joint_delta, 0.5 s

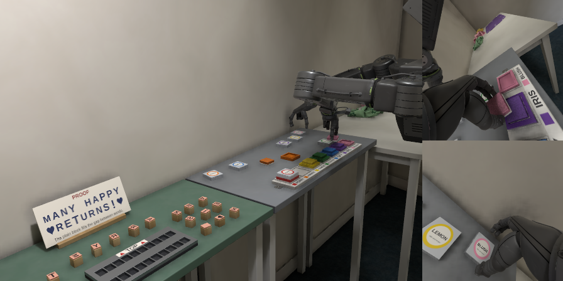R joints 93 38 -119 62 85 -34 34, 693 -304 49, -1 0 -100, 100 -1 -1, 67, tips 13 -1 105, 20 79 106, 5 79 105, -8 34 56, -18 33 50. L joints 93 3 -109 87 84 -35 16, 459 -171 65, 0 0 -100, -28 96 1, 37, tips 12 -14 104, 20 -64 105, 5 -64 105, -8 -36 47, -18 -35 42. Torso joints 711. Base. Camera -230 1364 555, 64 -71 -29, -75 -66 -5

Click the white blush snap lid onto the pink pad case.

R490491502481504507491501t500500500i500500500m500500500r500500500l500500499 L363377634318550394215485t501482497i499509499m500509498r500500500l500500500 B500500500
